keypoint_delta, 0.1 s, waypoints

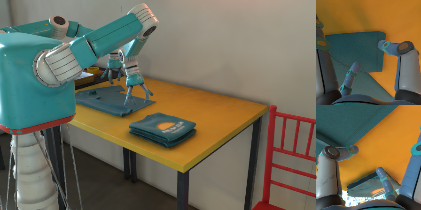R -83 484 1318, 24 95 -22, 80 -32 -51, 48, tips 0 -31 123, 96 0 108, 0 30 123, -96 0 109. L -241 492 1682, 0 100 0, 46 0 89, 48, tips 0 31 123, 92 0 112, 0 -31 123, -96 0 108. Base. Camera 534, 0 36 93, 100 1 0

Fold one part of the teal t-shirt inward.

R511501521490501511491509508i499500500m500500500r500500500 L501503501501499503497499495t500500500i504500496m500500500r500500500
